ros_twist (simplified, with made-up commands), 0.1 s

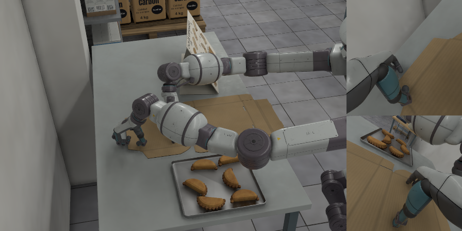R 882 6 17, 0 1 -100, -8 100 1, 85, tips 21 -15 151, 22 127 154, 8 54 93. L 1052 120 10, -10 2 -99, -99 9 10, 30, tips 24 -23 134, 24 -93 136, 8 -54 93. Base. Camera 626 1461 1195, 14 -79 -60, -99 -14 -5

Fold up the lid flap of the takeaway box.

right_twist: {linear: {x: 0.000, y: 0.000, z: 0.000}, angular: {x: 0.00, y: 0.00, z: 0.00}}
right_gripper: {position: 0.070}
right_thumb: {thumb_x: 0.000, thumb_y: 0.000, thumb_z: 0.000}
right_index: {index_x: 0.000, index_y: 0.000, index_z: 0.000}
right_middle: {middle_x: 0.000, middle_y: 0.000, middle_z: 0.000}
left_twist: {linear: {x: -0.012, y: -0.004, z: -0.026}, angular: {x: -0.03, y: 0.03, z: 0.04}}
left_gripper: {position: 0.031}
left_thumb: {thumb_x: 0.000, thumb_y: 0.000, thumb_z: 0.000}
left_index: {index_x: 0.000, index_y: 0.000, index_z: 0.000}
left_middle: {middle_x: 0.000, middle_y: 0.000, middle_z: 0.000}
cmd_vel: {linear: {x: 0.000, y: 0.000}, angular: {z: 0.00}}
